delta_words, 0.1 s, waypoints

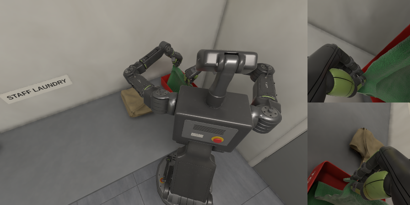R 221 746 791, -7 99 14, -93 -1 -38, 0, tips 15 39 125, 22 51 126, 4 51 126, -13 47 122, -27 48 109. L 144 732 976, -5 99 16, -93 1 -36, 0, tips 18 -46 122, 17 -60 127, 3 -51 124, -13 -48 122, -27 -50 109. Base. Camera 973, -3 77 64, 100 4 0

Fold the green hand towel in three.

R left 29 up 14 near 14 cw 3t504535483i497479490m501491495r500500500 L left 21 up 24 near 10 cw 2t502476487i503523491m501506496r500499500l499499500 B500500500
